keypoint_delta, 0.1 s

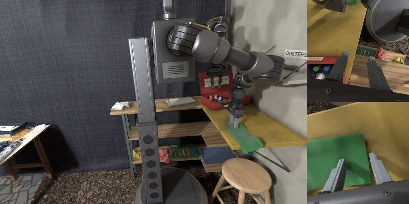R 465 528 882, 0 100 0, -1 0 100, 44. L 385 302 1004, 0 100 0, -100 0 0, 36. Base. Camera 548, -3 36 93, 100 8 0

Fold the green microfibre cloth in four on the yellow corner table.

R500505500500500500500500500 B500500500
